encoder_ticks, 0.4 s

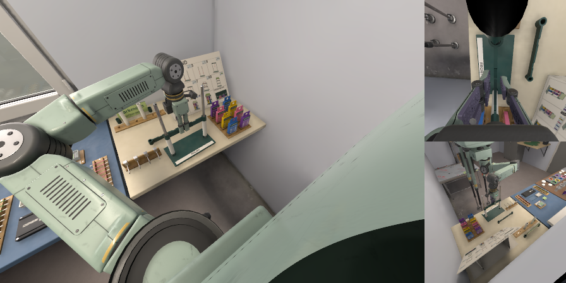R joints -33 102 81 108 75 94 10, 656 -178 157, 0 -1 -100, 100 6 0, 20. Torso joints 617. Base. Camera 220 -42 591, 53 -35 -77, -56 -83 0
1668,3214,2973,3279,2906,3116,2163,20,617,0,0,2048

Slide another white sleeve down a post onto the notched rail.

1684,3250,2950,3220,2888,3164,2232,36,617,0,0,2048
